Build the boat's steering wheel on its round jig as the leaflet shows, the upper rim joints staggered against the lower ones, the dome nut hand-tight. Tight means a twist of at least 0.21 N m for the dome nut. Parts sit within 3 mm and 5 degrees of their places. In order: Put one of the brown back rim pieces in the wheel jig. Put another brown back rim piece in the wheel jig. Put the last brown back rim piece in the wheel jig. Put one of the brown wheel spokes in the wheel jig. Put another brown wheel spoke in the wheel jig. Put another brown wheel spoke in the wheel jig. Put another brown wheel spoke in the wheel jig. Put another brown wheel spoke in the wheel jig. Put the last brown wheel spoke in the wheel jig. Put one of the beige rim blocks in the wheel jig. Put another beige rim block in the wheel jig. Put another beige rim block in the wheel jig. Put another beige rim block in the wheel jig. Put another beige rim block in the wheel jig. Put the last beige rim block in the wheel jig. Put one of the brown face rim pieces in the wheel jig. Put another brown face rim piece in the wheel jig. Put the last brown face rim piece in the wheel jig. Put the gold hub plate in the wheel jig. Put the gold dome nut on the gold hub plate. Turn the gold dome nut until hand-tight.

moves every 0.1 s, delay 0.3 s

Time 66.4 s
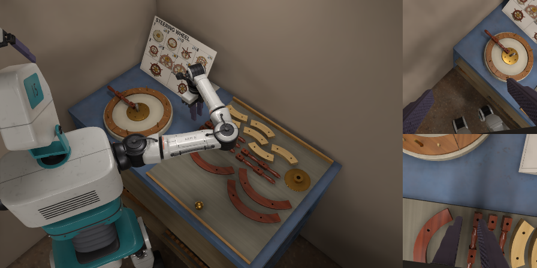C552 R499800499500600500568500574027e521743425 L341700474513593535597481516128e297684404

R554500466e498500467
R553500466500500500500e497499472
R553501465e496501476
R553503464e496501479
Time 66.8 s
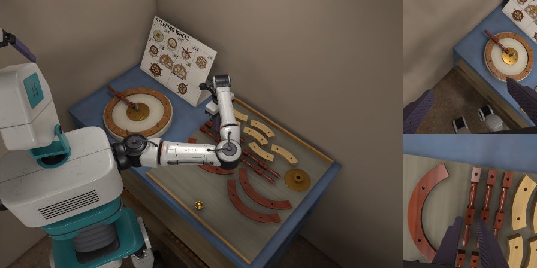C552 R523801484500600500568500574027e521744408 L341700474512593535597481516128e296684404

R551508465e496499482
R548514467e497501488
R542519471e498505493
R534522476
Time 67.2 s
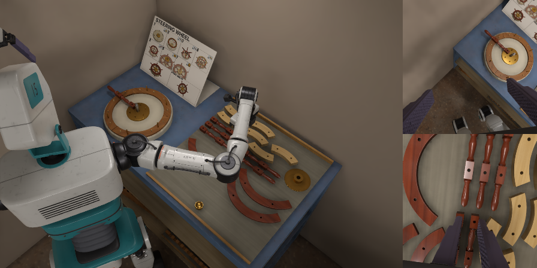C552 R547802469499600500568500574027e519744399 L341700474512593535597481516128e296684404

R524519483
R516512490
R508506495
R503503498
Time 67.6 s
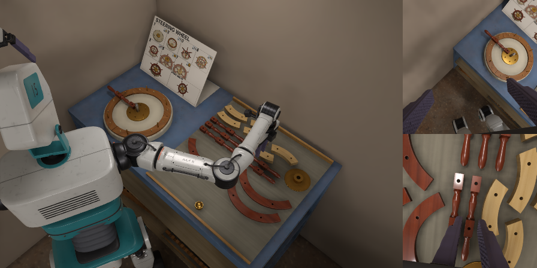C552 R563810457499600500568500574027e519746396 L341700474512593535597481516128e296684404

hold
hold
hold
hold
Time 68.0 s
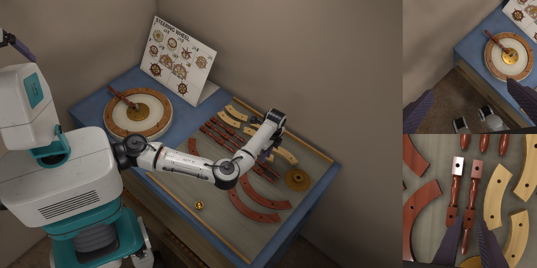C552 R567813455500600500568500574027e519747397 L341700474512593535597481516128e296684404

R499503500
R499507500
R500514500
R500519500
R500522500e499510500
R500521500e500511502
